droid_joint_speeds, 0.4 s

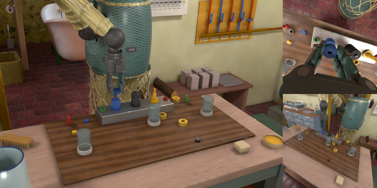R joints 145 33 28 119 -56 -53 44, 637 -207 157, 0 1 -100, -10 100 0, 35. Torso joints 623. Camera 1878 -522 731, -85 30 -42, 32 95 3

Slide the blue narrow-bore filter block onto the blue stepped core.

[0.00, 0.00, 0.00, 0.00, 0.00, 0.01, 0.00, 0.74, 0.000]
